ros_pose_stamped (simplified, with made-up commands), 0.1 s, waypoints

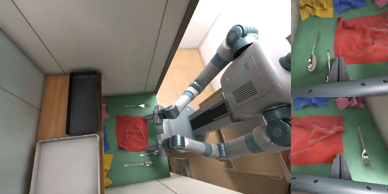R 540 -8 818, 54 -14 -83, -24 -97 1, 2. L 551 205 818, 56 -1 -83, 0 -100 0, 2. Base. Camera 696 257 1850, -16 -38 -91, -98 13 12
right_pose: {position: {x: 0.5401, y: -0.0083, z: 0.8178}, orientation: {x: 0.949, y: -0.117, z: 0.292, w: 0.039}}
right_gripper: {position: 0.0020}
left_pose: {position: {x: 0.5509, y: 0.2046, z: 0.8177}, orientation: {x: 0.956, y: -0.002, z: 0.294, w: 0.002}}
left_gripper: {position: 0.0020}
base: {forward: 0.0000, left: 0.0000, turn_left: 0.000}

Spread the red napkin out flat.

right_pose: {position: {x: 0.5500, y: -0.0097, z: 0.8478}, orientation: {x: 0.949, y: -0.118, z: 0.291, w: 0.041}}
right_gripper: {position: 0.0023}
left_pose: {position: {x: 0.5509, y: 0.2046, z: 0.8477}, orientation: {x: 0.957, y: -0.002, z: 0.289, w: -0.001}}
left_gripper: {position: 0.0025}
base: {forward: 0.0003, left: 0.0000, turn_left: 0.000}
